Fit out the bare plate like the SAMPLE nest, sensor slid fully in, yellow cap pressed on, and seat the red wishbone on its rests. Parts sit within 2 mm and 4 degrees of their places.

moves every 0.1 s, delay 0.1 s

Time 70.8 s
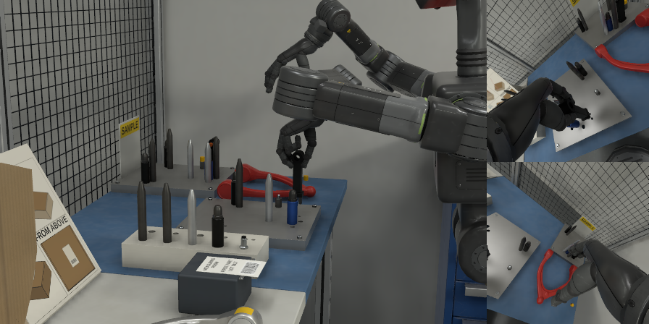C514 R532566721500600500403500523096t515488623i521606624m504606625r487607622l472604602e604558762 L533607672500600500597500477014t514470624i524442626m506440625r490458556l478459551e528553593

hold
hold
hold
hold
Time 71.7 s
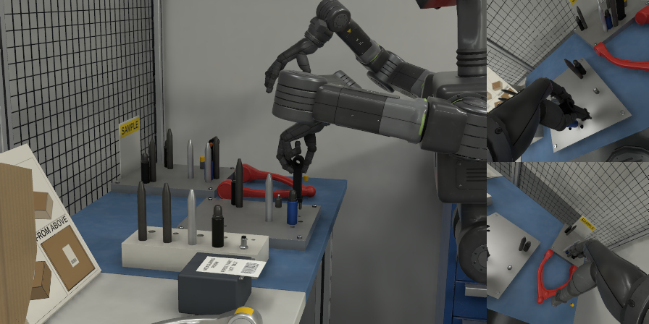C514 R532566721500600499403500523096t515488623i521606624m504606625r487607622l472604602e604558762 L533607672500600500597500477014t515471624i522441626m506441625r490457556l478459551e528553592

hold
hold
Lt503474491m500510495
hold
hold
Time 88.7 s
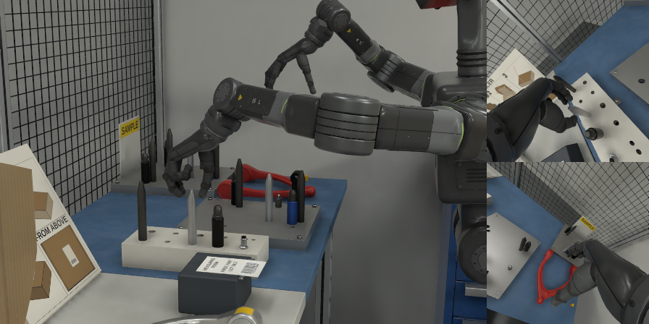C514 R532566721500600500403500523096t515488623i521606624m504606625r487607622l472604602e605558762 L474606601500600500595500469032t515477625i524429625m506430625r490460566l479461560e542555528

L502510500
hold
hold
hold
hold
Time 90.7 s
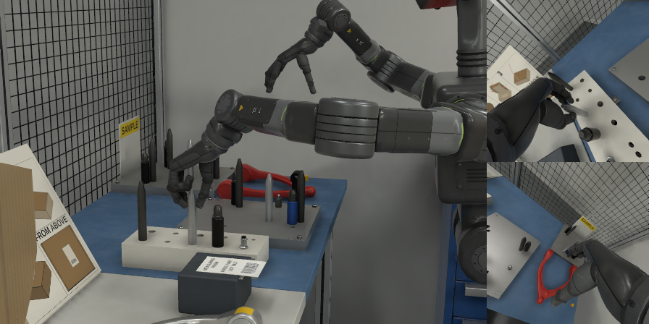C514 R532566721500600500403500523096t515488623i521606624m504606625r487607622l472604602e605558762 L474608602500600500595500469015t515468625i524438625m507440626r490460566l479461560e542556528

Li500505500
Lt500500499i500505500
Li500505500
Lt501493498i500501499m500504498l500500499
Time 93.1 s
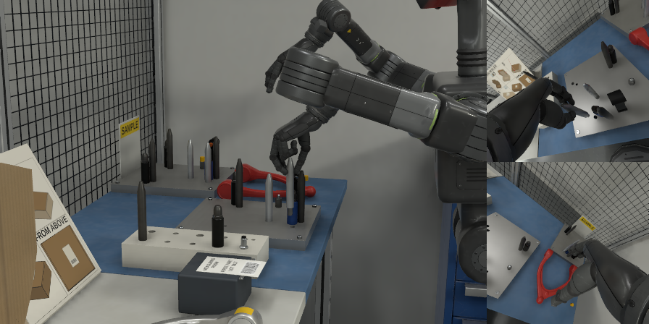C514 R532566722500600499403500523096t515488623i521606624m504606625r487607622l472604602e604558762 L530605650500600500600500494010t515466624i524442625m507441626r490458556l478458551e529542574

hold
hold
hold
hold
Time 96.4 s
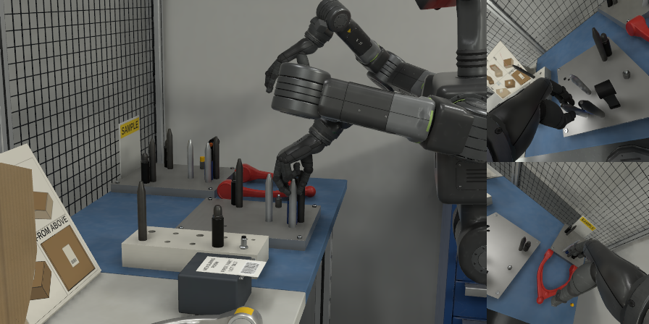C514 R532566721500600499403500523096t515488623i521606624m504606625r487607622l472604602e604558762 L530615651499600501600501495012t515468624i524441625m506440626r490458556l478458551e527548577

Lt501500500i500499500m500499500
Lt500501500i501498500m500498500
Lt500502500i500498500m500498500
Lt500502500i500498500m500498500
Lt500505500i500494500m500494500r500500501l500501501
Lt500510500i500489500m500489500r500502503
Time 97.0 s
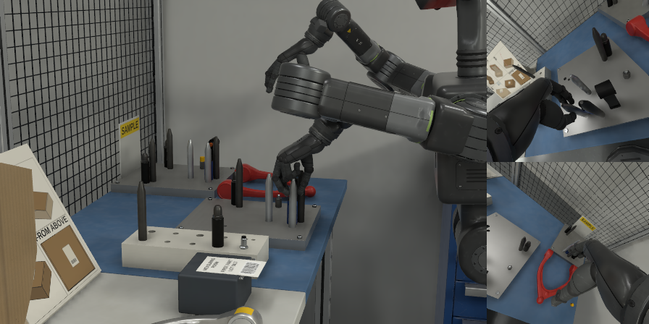C514 R532566721500600499403500523096t515488623i521606624m504606625r487607622l472604602e604558762 L530615651499600501600501495018t515470624i524438625m506437626r490458556l478459551e528548577

Li500489500m500490500r500501506l501502505
Ll501501504
Lr500500503l501502504
Lt500501500r500500502l500500504
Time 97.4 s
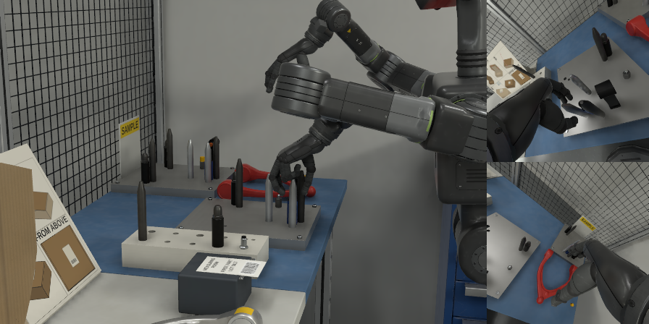C514 R532566721500600499403500523096t515488623i521606624m504606625r487607622l472604602e604558762 L530615651499600501600501495037t515479624i524427625m506427626r490459562l479461556e528548577

L500496499i499500500r500500502
L498480496500501500500r500500502l500500502
L494462490500502500500r500500502l501500501e507476481
L482457475500506500500r500500502
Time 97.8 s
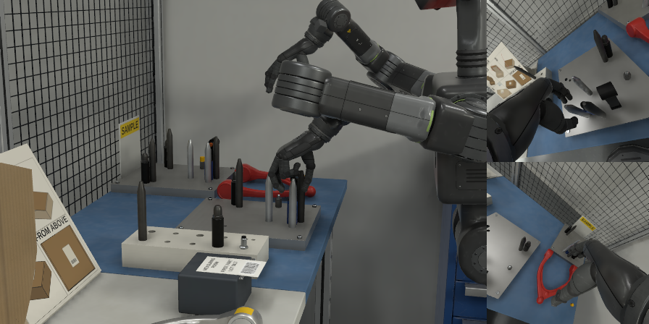C514 R532566721500600499403500523096t515488623i521606624m504606625r487607622l472604602e604558762 L529609650499600501600501494038t515479624i523427625m506427626r490459564l478461559e529544574

L470466460500509500500
L460479448500512500500
L457489445500513500500
L456495445500513500500e524514430
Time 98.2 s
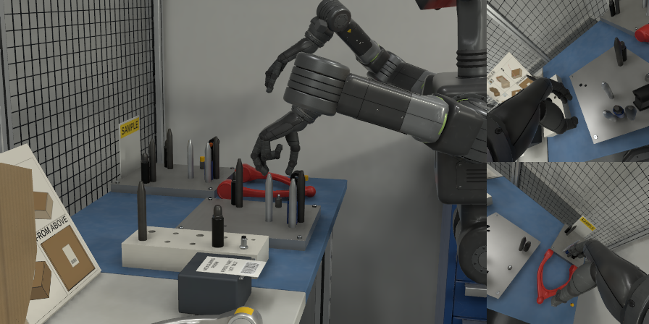C514 R532566721500600500403500523096t515488623i521606624m504606625r487607622l472604602e604558762 L515599633500600501598500480038t515479624i523427625m506427626r490459566l479461559e534544548

L456496446499513500500
L457496446500513500500
L458499446500513500500
L459507447500512500500
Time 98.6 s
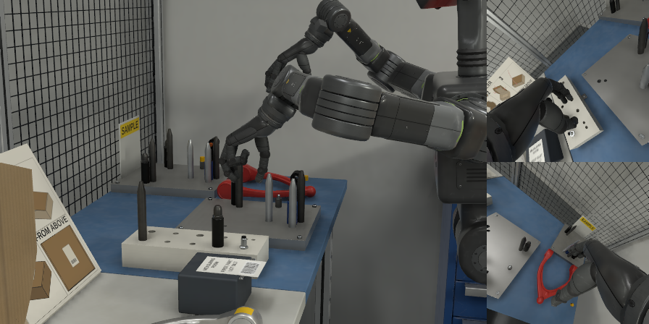C514 R532566721500600499403500523096t515488623i521606624m504606625r487607622l472604602e605558762 L498599612500600501593500463038t515479624i523427625m506427626r490459566l479461559e545550526

L462518452500512501500e519518473
L475533469500508501500e511515485
L489542485
L499539498
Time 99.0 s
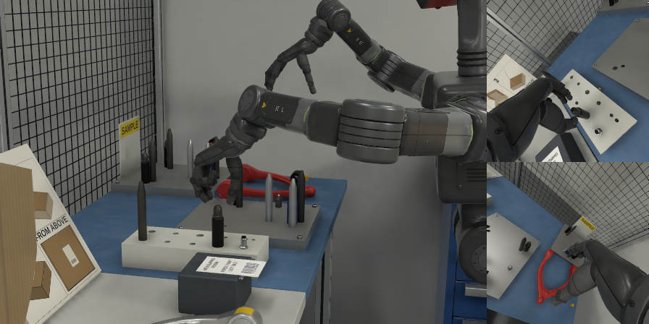C514 R532566721500600500403500523096t515488623i521606624m504606625r487607622l472604602e605558762 L488610598500600501588500453038t515479624i523427625m506427626r490459566l479461559e550557519

L501528500
L501514501
L502505500
hold
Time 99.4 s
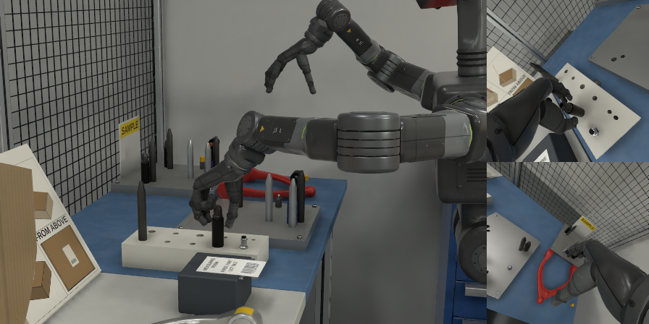C514 R532566721500600500403500523096t515488623i521606624m504606625r487607622l472604602e605558762 L487617599500600501588500453038t515479624i523427625m506427626r490459566l479461559e549560519

hold
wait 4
L501498501
hold
hold
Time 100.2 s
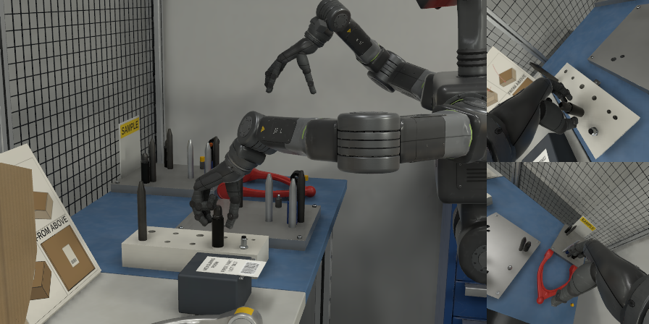C514 R532566721500600500403500523096t515488623i521606624m504606625r487607622l472604602e605558762 L488617599500600501588500453038t515479624i523427625m506427626r490459566l479461559e549560519

hold
Lt500497500i500502501m500504500
Lt500495500i500504500m500506499
Lt500495500i500505500m500506500
Lt500495500i500506500m500506500
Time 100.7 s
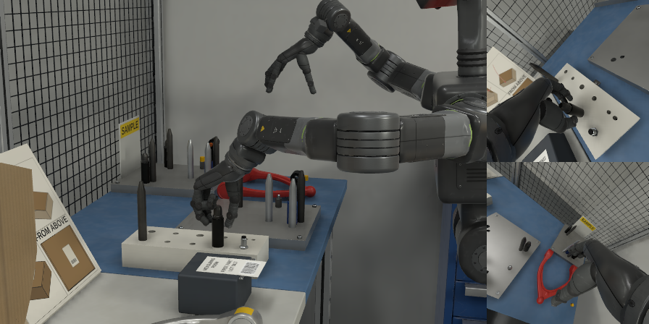C514 R532566721500600500403500523096t515488623i521606624m504606625r487607622l472604602e605558762 L488617599500600501588500453029t515475624i523431625m506432625r490459566l479461559e549560519

Lt500496500i500505500m500505500
Lt500496500i500505500m500506500
Lt500496500i500506500m500506500
Lt500501500i500505500m500501500
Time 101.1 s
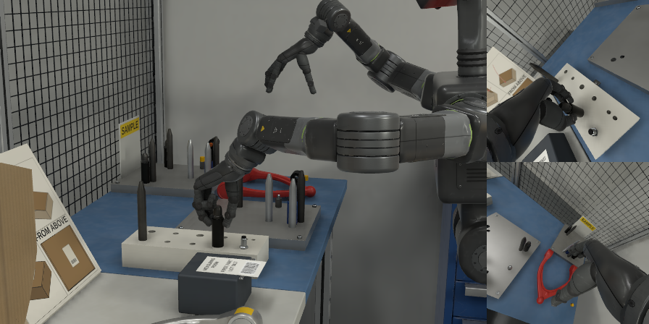C514 R532566721500600500403500523096t515488623i521606624m504606625r487607622l472604602e605558762 L488617599500600501588500453020t515472625i523437626m506437626r490459566l479461559e549560519

Lt500501500i500505500m500500499
Lt500494498i500502499m500504498
Lt501485496i499504498m500508497r500500498l500500498
Lt501482495i499506497m499509497r500500497
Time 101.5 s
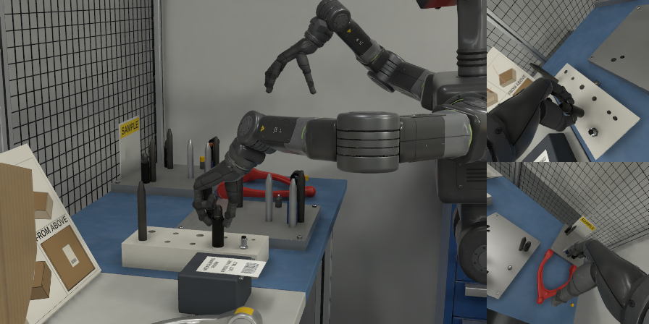C514 R532566721500600500403500523096t515488623i521606624m504606625r487607622l472604602e605558762 L488617599500600501588500453018t515472624i524439625m507438625r490459565l479461559e549560519

L501498499l501500497
L501490499i499507498r500500497
L501480501r500500497l501499498
L500470508500501500500m500509497l500500498
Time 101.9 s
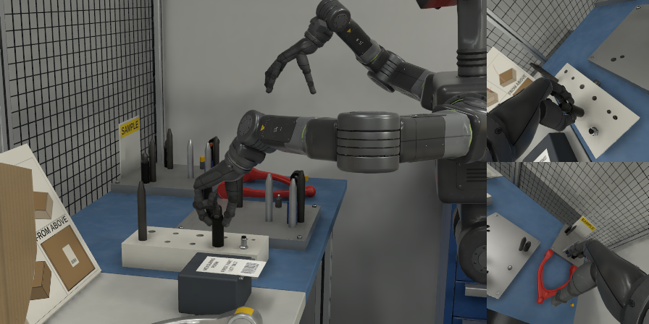C514 R532566721500600500403500523096t515488623i521606624m504606625r487607622l472604602e605558762 L488615599500600500588500453017t515470624i524439625m506438626r490459562l479461556e550559519

L500467518500502500500t502482494i498508497m500510496r500500497l500500498
L499476538500504500500t502479493i498509496m500511495l500500498
L498488557500506500500i498510497r500499497l500499498e470489540
L497499569500507500500t502479493l500499498e465489553
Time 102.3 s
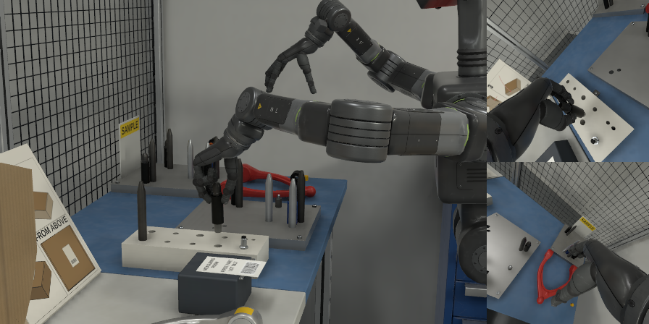C514 R532566721500600500403500523096t515488623i521606624m504606625r487607622l472604602e605558762 L487606611500600500586500449016t515470624i523439625m506439626r490459559l479460553e543555528

L496502571500507500500m500511495r500499498l500499498
L497503571500507501500
L498504567500507501500
L499513553500505501500r499499499l500499499e483506547
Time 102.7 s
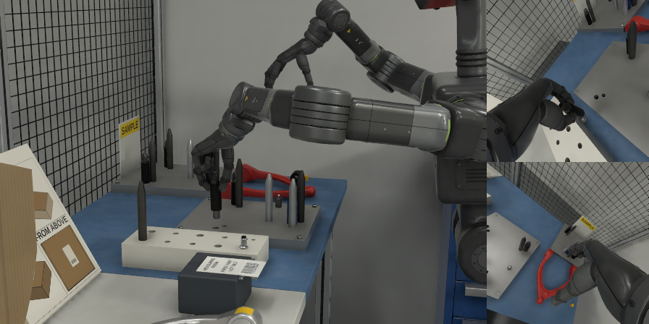C514 R532566721500600500403500523096t515488623i521606624m504606625r487607622l472604602e605558762 L485608639500600500581499441016t515470624i523439625m506439626r490459557l478459551e531554549

L500521537501504501500e489511533
L500518518e494510518
L500508505e498504506
hold
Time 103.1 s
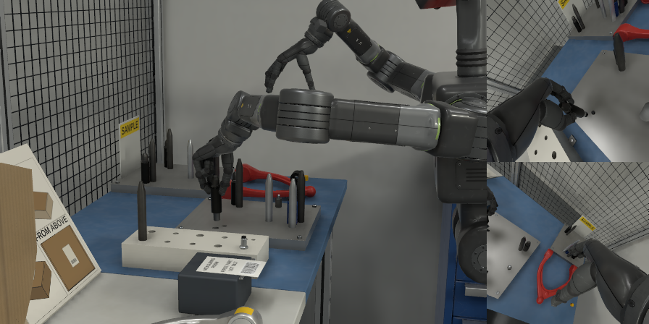C514 R532566721500600499403500523096t515488623i521606624m504606625r487607622l472604602e605558762 L485615649500600500579500438016t515470624i523439625m506439626r490458556l478458551e528556558

hold
L501498499500500500500
hold
hold
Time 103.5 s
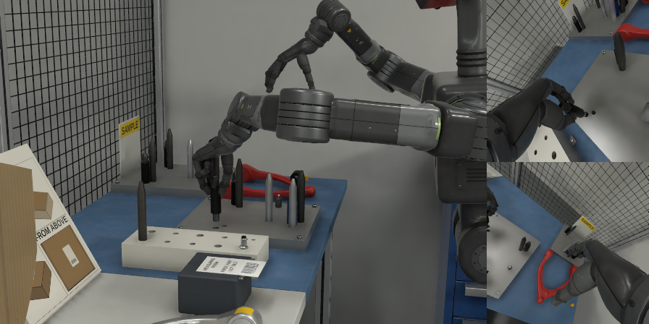C514 R532566721500600499403500523096t515488623i521606624m504606625r487607622l472604602e605558762 L485615649500600500579500438016t515470624i523439625m506439626r490458556l478458551e528556558

hold
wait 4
L500501500
L500504500
L500507500
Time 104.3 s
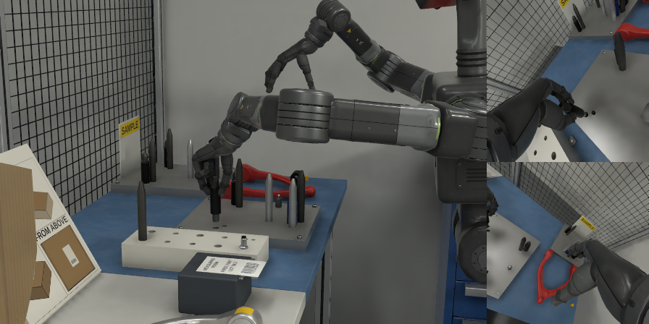C514 R532566721500600499403500523096t515488623i521606624m504606625r487607622l472604602e605558762 L484616649500600500579500438016t515470624i523439625m506439626r490458556l478458551e528557559

L500507499
L500506499
L501505499
L502504498501500501500
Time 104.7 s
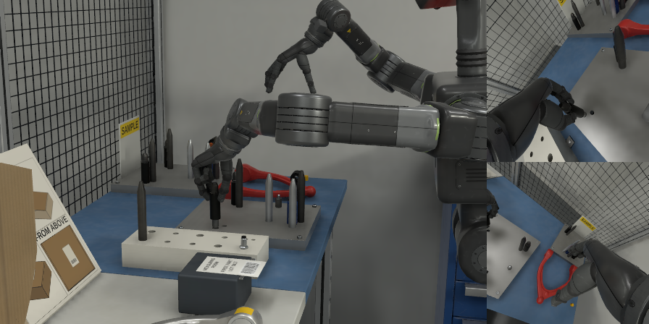C514 R532566721500600499403500523096t515488623i521606624m504606625r487607622l472604602e605558762 L484619649500600500579500438016t515470624i523439625m506439626r490458556l478458551e528559559

L503505497502500501500
L502507497502500501500
L501508498
L501508499
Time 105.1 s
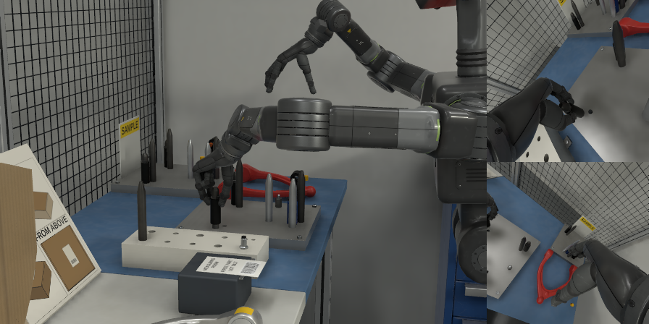C514 R532566721500600500403500523096t515488623i521606624m504606625r487607622l472604602e605558762 L485622649499600502579502438016t515470624i523439625m506439626r490458556l478458551e528561558

L501506499
hold
hold
hold
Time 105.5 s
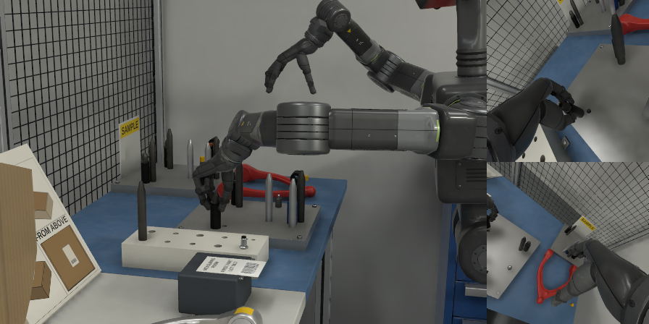C514 R532566721500600499403500523096t515488623i521606624m504606625r487607622l472604602e605558762 L485624649499600502579502438016t515470624i523439625m506439626r490458556l478458551e528562558

hold
hold
L500499498
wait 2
L501500499t500489497i499505498m500506498
Lt499500500i500501500m500501500
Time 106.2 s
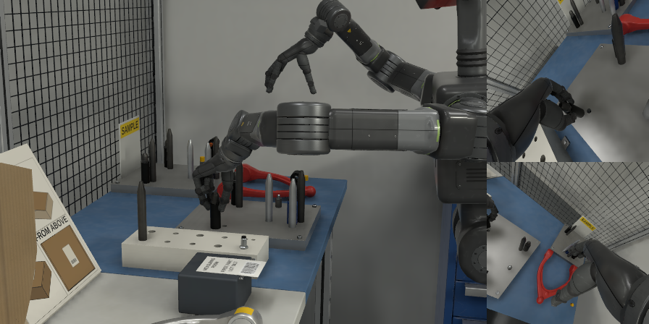C514 R532566721500600499403500523096t515488623i521606624m504606625r487607622l472604602e605558762 L484624649499600502579502438016t516470624i523439625m506439626r490458556l478458551e528562558

Lt500501500i500499500m500499500
Lt500501500i500498500m500498500
Lt500502500i500498500m500498500
Lt500502500i500497500m500497500
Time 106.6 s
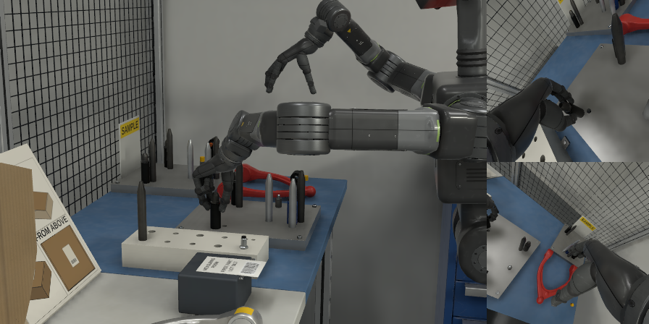C514 R532566721500600499403500523096t515488623i521606624m504606625r487607622l472604602e605558762 L484624649499600502579502438021t515473624i524437626m506436626r490458556l478458551e528562558

Lt500508500i500491500m500491500r500500503l500501503
Lt500506500m500492499r500501504
Lt500503500r501503504l501502506
Lr500501505l501501503
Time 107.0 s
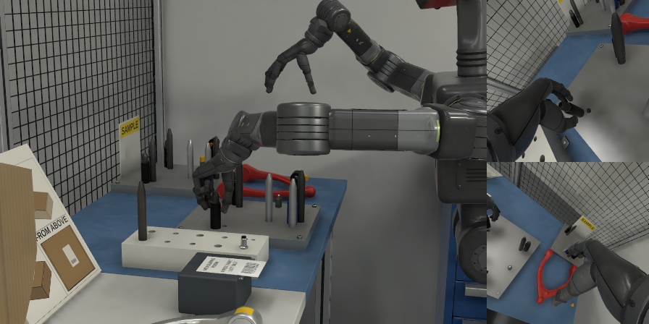C514 R532566721500600499403500523096t515488623i521606624m504606625r487607622l472604602e605558762 L485625649499600502579502438036t515479624i524428626m506428625r490459560l478460554e528562558

Lr500500504l500500503
Lr500500504l500500502
L498489496r500500502
L494472492r500500502
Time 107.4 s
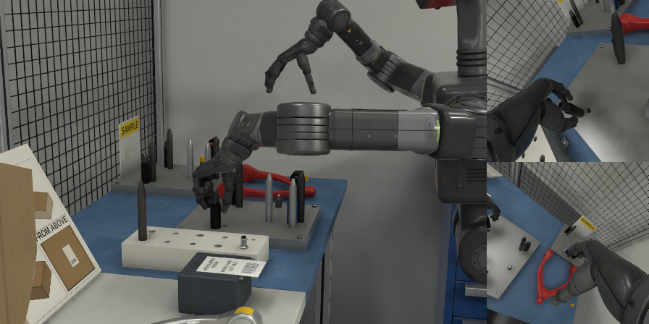C514 R532566721500600499403500523096t515488623i521606624m504606625r487607622l472604602e605558762 L484624648499600502579502438035t515478624i524428626m506428625r490460564l478460558e528562558

L484460481l501500501e505479488
L473460468e507483481
L463466457r500500501e507489480
L459471453499500499500l500501501
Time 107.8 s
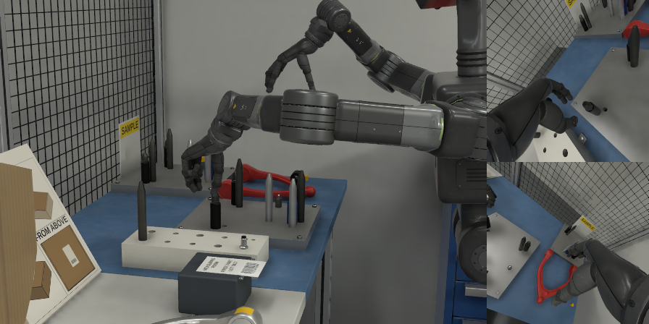C514 R532566721500600499403500523096t515488623i521606624m504606625r487607622l472604602e605558762 L475610638499600502579502438035t515478624i524428626m506428625r490460566l479460559e530556551

L457472452
L458473453
L459474453
L459474454499500500500
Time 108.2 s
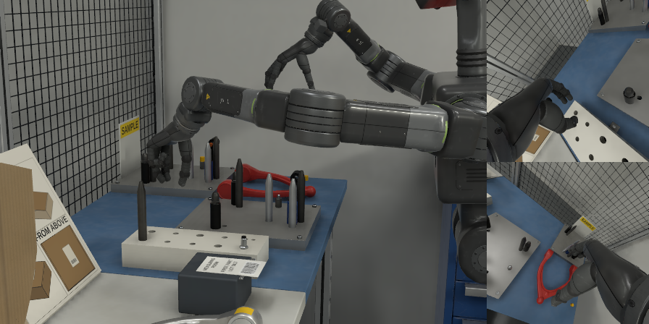C514 R532566721500600500403500523096t515488623i521606624m504606625r487607622l472604602e605558762 L459600620500600501579501438035t515478624i524428626m506428625r490460566l479461559e532555547

L465488460
L475510472e496508506
L488527486e498510502
L495528494e499511500
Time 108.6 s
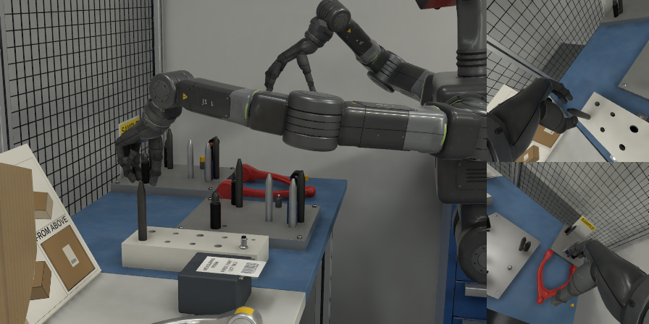C514 R532566721500600500403500523096t515488623i521606624m504606625r487607622l472604602e605558762 L448601608501600500579500438035t515478624i524428626m506428625r490460566l479461559e531558549

L499518498
hold
L502501500
hold
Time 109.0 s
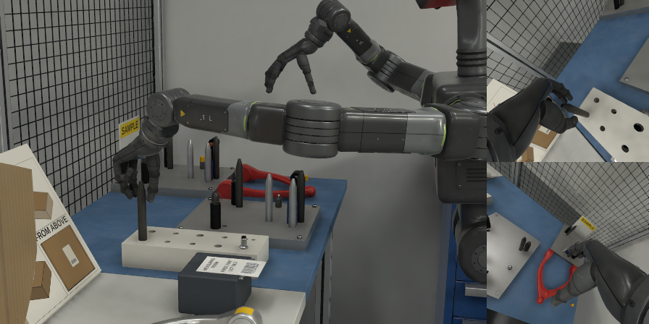C514 R532566721500600500403500523096t515488623i521606624m504606625r487607622l472604602e605558762 L447606608500600500579500438035t515478624i524428626m506428625r490460566l479461559e531560548

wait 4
L501498500
hold
hold
hold
Lt500497500i500504500m500502500
Lt500495500i500506500m500505500
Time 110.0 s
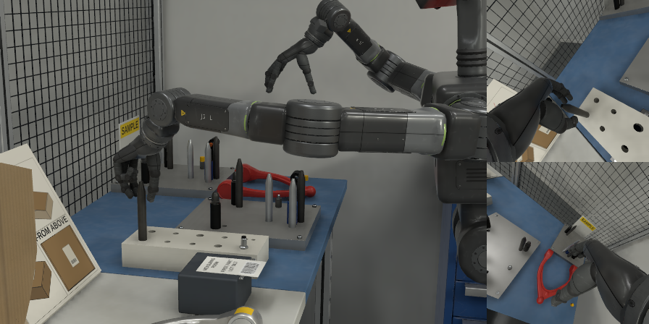C514 R532566721500600500403500523096t515488623i521606624m504606625r487607622l472604602e605558762 L448606608500600500579500438034t515478624i524429626m506428625r490460566l479461559e531560548

L501499500i500506500
Lt500496500i500506500m500505500
Lt500496500i500506500m500505500
Lt500496500i500506500m500505500
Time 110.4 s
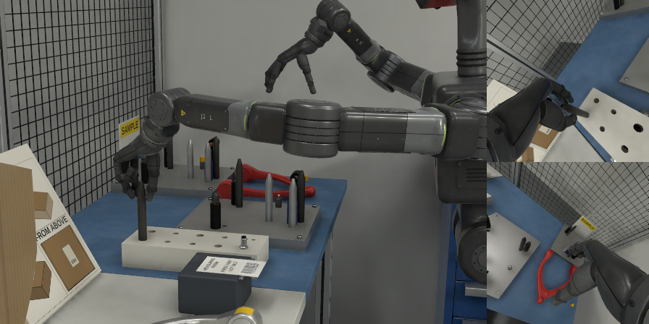C514 R532566721500600500403500523096t515488623i521606624m504606625r487607622l472604602e605558762 L448606608500600500579500438022t516472624i524436626m506434625r490460566l479461559e531560549

Lt499496500i500506500m500505500
Lt499496500i500506500m500505500
Lt500495500i500506500m500505500
Lt500500499i500502499m500505500
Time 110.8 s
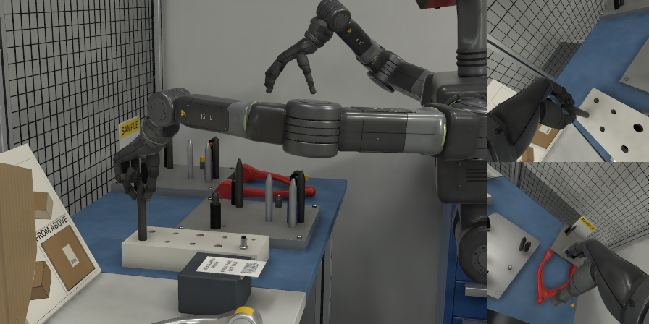C514 R532566721500600500403500523096t515488623i521606624m504606625r487607622l472604602e605558762 L448606608500600500579500438013t515469625i524442626m506440625r490460566l479461559e531560549

Lt500495498i499503498m500501499
Lt501489497i498505498m500503498r500500498l500499498
Lt502484495i498507498m499504497r500500497l501500497
Lt502485496l501499497
